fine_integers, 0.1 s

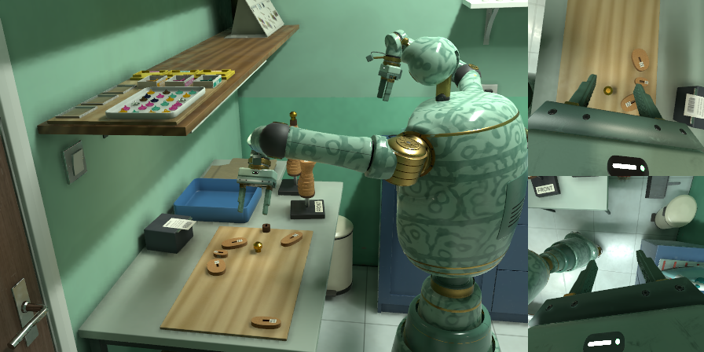R 481 -434 322, 11 23 -97, 70 -71 -9, 70. L 488 344 152, -22 54 -81, 93 37 0, 66. Base. Camera -478 1397 843, 61 -70 -38, -77 -64 -5
48096,-43414,32218,-27419,-11039,-2891,6954,48756,34391,15215,-14558,-21406,-4609,6640,0,0,0

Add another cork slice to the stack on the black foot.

48074,-43448,32209,-27421,-11041,-2886,6954,50177,40350,12683,-12162,-22967,-3735,6440,-6,-4,0
